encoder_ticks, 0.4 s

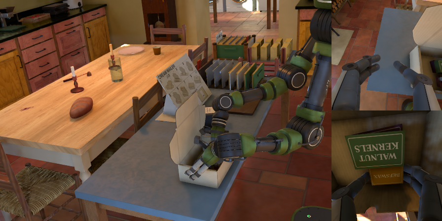R joints -45 34 56 31 -62 127, 499 260 39, 1 0 -100, -2 -100 0, 68, tips 0 -43 145, 12 42 146, -12 41 146. L joints 56 14 95 61 -111 42, 502 543 155, 70 4 -71, 4 -100 -1, 29, tips 0 23 145, 12 -22 147, -12 -23 147. Torso joints 624. Base. Camera 33 1586 915, 42 -81 -41, -90 -42 -11
1542,2431,2681,2397,1347,3495,68,0,-43,145,12,42,146,-12,41,146,2682,2206,3129,2737,786,2524,29,0,23,145,12,-22,147,-12,-23,147,624,0,0,2048

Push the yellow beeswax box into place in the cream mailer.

1543,2416,2781,2376,1274,3539,75,0,-47,145,12,46,146,-12,46,147,2682,2205,3130,2737,786,2524,29,0,23,146,12,-22,147,-12,-22,147,625,0,0,2048
